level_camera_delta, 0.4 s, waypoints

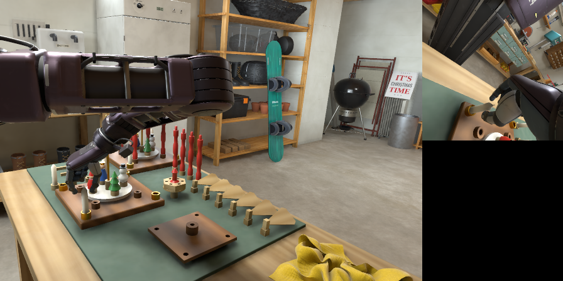R -279 319 676, -7 98 16, -94 -2 -33, 14, tips 12 21 105, 13 58 106, 5 37 62, -8 34 56, -18 33 50. Base. Camera 422, 1 26 96, 100 -6 0

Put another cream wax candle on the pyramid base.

R489416518507499502501t500499500i500500500m500500500r500500500l500500500 B500500500
